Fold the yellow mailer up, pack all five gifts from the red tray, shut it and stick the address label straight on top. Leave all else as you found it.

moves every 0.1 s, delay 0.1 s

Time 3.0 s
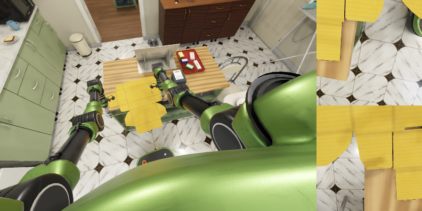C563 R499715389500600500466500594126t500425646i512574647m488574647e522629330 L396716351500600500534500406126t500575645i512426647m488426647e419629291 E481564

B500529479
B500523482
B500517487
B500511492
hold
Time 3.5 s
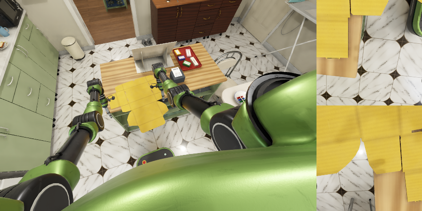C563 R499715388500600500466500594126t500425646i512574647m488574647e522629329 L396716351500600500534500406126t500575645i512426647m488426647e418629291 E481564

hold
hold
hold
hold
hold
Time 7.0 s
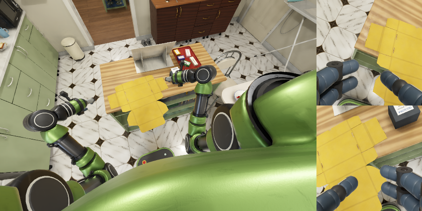C563 R517642363481585549598518508027t500477645i512522647m488522647e543656274 L399642322484585550581483556026t500522646i512479647m488479647e434656236 E481564

hold
hold
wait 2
R500502499 L500501499
R500507499e500507501 L500506499e500507500
R500513499e500514501 L500512499e500514500
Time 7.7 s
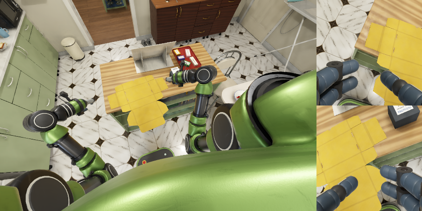C563 R517642363481585549598518508027t500477645i512522647m488522647e543656274 L399642321484585549581483556026t500522646i512479647m488479647e434656235 E481564

R500519499e500521502 L501519499e499521501
R500524499e500525500 L501524499e500525500
R500529499e500527497 L501530499e502527497
R501532498e500528496 L500532499e503528496
R501532498e500528496 L500532498e503528497
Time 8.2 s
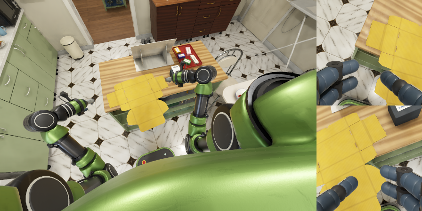C563 R517642363481585549598518508027t500477645i512522647m488522647e543656274 L399642321484585550581483556026t500522646i512479647m488479647e434656235 E481564

R501530498e500528498 L500530498e501528498
R500528499e500528500 L500528499e501528499
R500526499e500528501 L501526499e500528500
R500526499e500528501 L501527499e500528500
R501526499e500528502 L501526499e499528501
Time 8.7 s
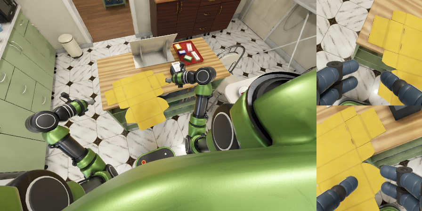C563 R517644363481585549598518508027t500477645i512522647m488522647e543657273 L399644321484585550581483556026t500522646i512479647m488479647e435657234 E481564

R501527499e500528501 L500527499e500528500
R501526499e500528501 L500526499e499528501
R500527499e500528500 L500527499e500528500
R500527499e500528501 L500527499e500528500
R500528499e500528500 L500528499e500528500
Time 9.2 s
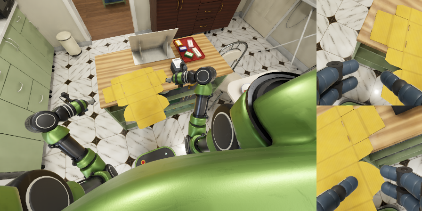C563 R517643363481585549598518508027t500477645i512522647m488522647e543656273 L399643321484585550581483556026t500522646i512479647m488479647e435656234 E481564

R500528499e500528500 L500528499e500528499
R500526499e500528501 L501526499e500528500
R500526499e500528501 L501526499e500528500
R501527499e500528500 L501527499e500528500
R501527499e500528501 L500527499e500528500
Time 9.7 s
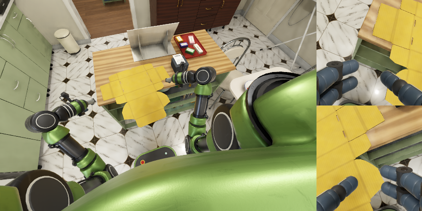C563 R517643363481585549598518508027t500477645i512522647m488522647e543657273 L399644321484585550581483556026t500522646i512479647m488479647e435657234 E481564

R501527499e500528501 L500526499e500528500
R500526499e500528501 L500526499e500528500
R500526499e500528501 L500526499e500528500
R500526499e500528501 L500526499e500528500
R500524499e500527503 L500524499e498527502
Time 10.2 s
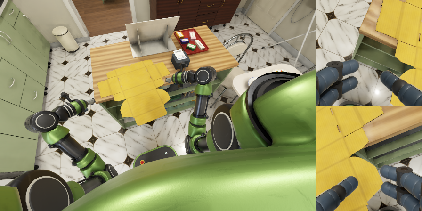C563 R517643363481585549598518508027t500477645i512522647m488522647e543656273 L399643321484585550581483556026t500522646i512479647m488479647e435656235 E481564

R500519499e500526506 L500519499e497526504
R500513499e500519505 L501513499e497519503
hold
hold
hold
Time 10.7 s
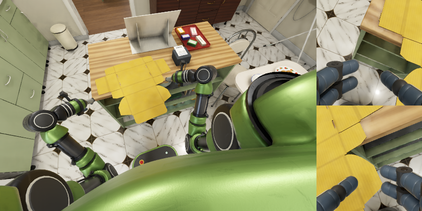C563 R517641363481585549598517508027t500477645i512522647m488522647e543656274 L399642321484585550581483556026t500522646i512479647m488479647e434656236 E481564

L500500499
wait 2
E503499
E520490
E546478
E568468
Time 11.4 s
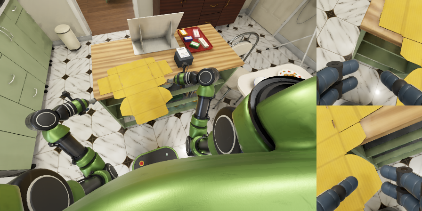C562 R523642362483585550598518504027t500477645i512522647m488522647e545656272 L403642325486585550584483552026t500522646i512479647m488479647e434656238 E483562

E572466
E553475
hold
hold
hold
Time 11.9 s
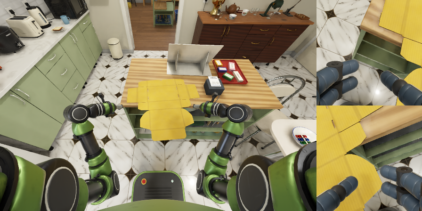C554 R557644346498585552595518475027t500477645i512522647m488522647e553658254 L432644346501585552595483526026t500522646i512479647m488479647e437658254 E500555

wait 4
R500496499e500497500 L500496499e500497499
R500490499e500490500 L500490499e500491499
R500484499e500485500 L500484499e500485499
R500484499e500485500 L500484499e500485499
hold
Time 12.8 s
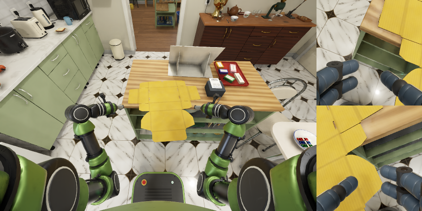C554 R558644346498585552595518474027t500477645i512522647m488522647e553658254 L433644346502585552595483525026t500522646i512479647m488479647e437658254 E500554

hold
hold
hold
R511505513506492491500t500498500i500502500m500502500 L507504511501500498500
R522511526513483482500 L514509523501500497500
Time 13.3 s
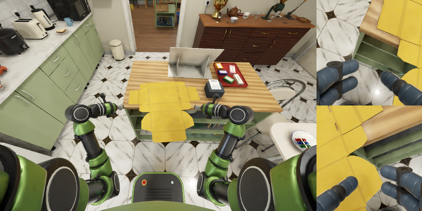C554 R558644346498585552595518474027t500477645i512522647m488522647e553658254 L433644346502585552595483525026t500522646i512479647m488479647e437658254 E500554

R528515535518477476500t500498500 L519514532501500496500
R528517537520474475500 L521515535501500495500
R525516535521472475500 L521516534501500495500
R522516532522471475500 L520515532501501495500
R517515529522470476500 L519515530501501496500
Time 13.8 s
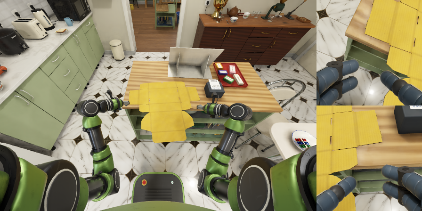C554 R568649359503571570600492504031t500475646i512523647m488523647e555658256 L440649358506585553594477525026t500522646i512479647m488479647e437658258 E500554

R513515525521469477500 L518515529501501496500
R508515521521468478500 L517515528501500496500
R505515518521467479500 L517515527501500496500
R502515513522467480500 L515516524501500496500
R501516509522467482500 L514515523
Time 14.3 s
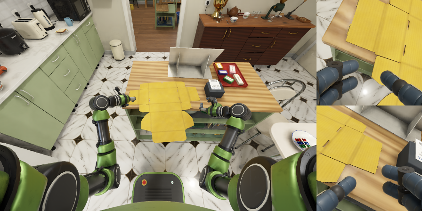C554 R573655369490551586585459534031t500475646i512524647m488523647e557657259 L447655369511584553593473524026t500522646i512479647m488479647e437657263 E500554

R499517502523466483500 L513515521502500497500
R497517497523466484500 L512515519
R495517493523465486500 L511515517501500497500
R493518489524465487500 L510515515
R493519484524465488500 L508515514501500498500
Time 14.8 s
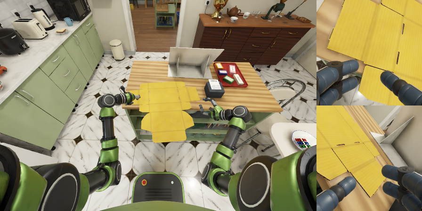C554 R572662372455527585547426549031t500475646i512524647m488523647e560657262 L453662379515583554592468524026t500522646i512479647m488479647e437656266 E500554

R493519478525465489500 L507515512
R494520472526465490500 L506515509
R496520467527465492500 L505515507500500499500
R499520461529463493500 L504515505
R501520456531462494500 L503515503
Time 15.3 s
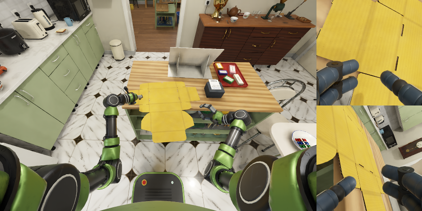C554 R568669363421510560514407533031t500475646i512524647m488523647e564656265 L456668384516582554591466523026t500522646i512479647m488479647e438656268 E500554

R501522458527467495500 L502514502
R499526465521475496500 L501515501
R493534479513485498500 L501515501
R487540491 L500514500
R488532498503497499500 L500510499
